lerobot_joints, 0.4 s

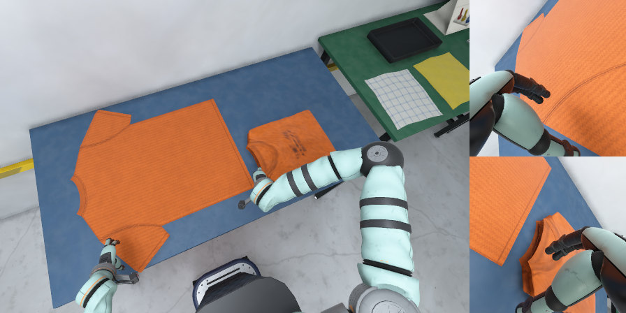R joints 86 57 -110 119 72 -88 134, 417 -229 976, -15 -17 -97, 95 -30 -9, 71, tips 13 -1 105, 18 82 106, 3 84 105. L joints -1 31 -8 120 46 -89 48, 395 292 927, 0 0 -100, -100 0 0, 71, tips 13 1 105, 18 -82 106, 4 -83 105. Torso joints 372. Base. Camera 234 8 1821, 35 -22 -91, -40 -91 6
{"right_j1.pos": 85.9, "right_j2.pos": 56.8, "right_j3.pos": -109.8, "right_j4.pos": 119.2, "right_j5.pos": 72.0, "right_j6.pos": -88.3, "right_j7.pos": 134.4, "right_grip.pos": 88, "right_thumb_x.pos": 12.9, "right_thumb_y.pos": -0.6, "right_thumb_z.pos": 105.1, "right_index_x.pos": 17.7, "right_index_y.pos": 82.2, "right_index_z.pos": 105.8, "right_middle_x.pos": 3.4, "right_middle_y.pos": 83.5, "right_middle_z.pos": 105.2, "left_j1.pos": -1.1, "left_j2.pos": 31.2, "left_j3.pos": -7.6, "left_j4.pos": 119.8, "left_j5.pos": 45.5, "left_j6.pos": -89.2, "left_j7.pos": 47.6, "left_grip.pos": 88, "left_thumb_x.pos": 13.0, "left_thumb_y.pos": 0.6, "left_thumb_z.pos": 105.1, "left_index_x.pos": 17.7, "left_index_y.pos": -82.2, "left_index_z.pos": 105.8, "left_middle_x.pos": 3.5, "left_middle_y.pos": -83.5, "left_middle_z.pos": 105.2, "t1.pos": 372.0, "forward.pos": 0.0, "left.pos": 0.0, "turn_left.pos": 0.0}

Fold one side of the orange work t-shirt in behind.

{"right_j1.pos": 74.5, "right_j2.pos": 55.4, "right_j3.pos": -109.3, "right_j4.pos": 107.0, "right_j5.pos": 47.6, "right_j6.pos": -66.4, "right_j7.pos": 123.5, "right_grip.pos": 84, "right_thumb_x.pos": 12.9, "right_thumb_y.pos": 3.6, "right_thumb_z.pos": 105.9, "right_index_x.pos": 17.7, "right_index_y.pos": 79.7, "right_index_z.pos": 106.4, "right_middle_x.pos": 3.4, "right_middle_y.pos": 81.5, "right_middle_z.pos": 105.3, "left_j1.pos": -3.1, "left_j2.pos": 28.6, "left_j3.pos": -11.5, "left_j4.pos": 115.0, "left_j5.pos": 37.4, "left_j6.pos": -80.5, "left_j7.pos": 44.9, "left_grip.pos": 84, "left_thumb_x.pos": 13.0, "left_thumb_y.pos": -3.6, "left_thumb_z.pos": 105.9, "left_index_x.pos": 17.7, "left_index_y.pos": -79.7, "left_index_z.pos": 106.4, "left_middle_x.pos": 3.5, "left_middle_y.pos": -81.5, "left_middle_z.pos": 105.2, "t1.pos": 372.4, "forward.pos": 0.1, "left.pos": 0.0, "turn_left.pos": 0.0}
